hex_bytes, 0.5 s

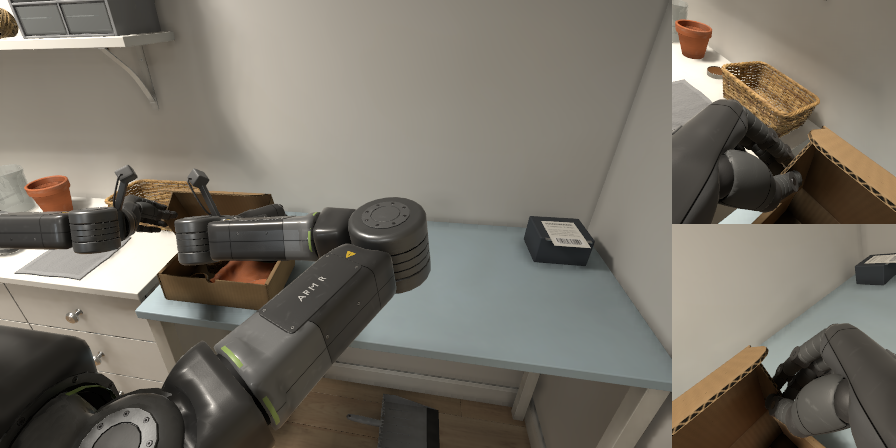R -159 386 685, -16 55 82, 95 -13 27, 0, tips 18 39 124, 21 58 126, 4 51 126, -12 54 120, -27 49 109. L -390 386 732, 48 55 68, 76 12 -64, 0, tips 17 -39 124, 20 -55 127, 4 -51 124, -12 -51 120, -28 -50 109. Base. Camera 567, -2 50 86, 100 4 0

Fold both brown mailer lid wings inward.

5D575480D729A0F745FFF7F280180A80080080080080080080080C8008008008005D58AF8048F09F18C7FFF7E97FE7F8800800800800800800800800800800800800800800800
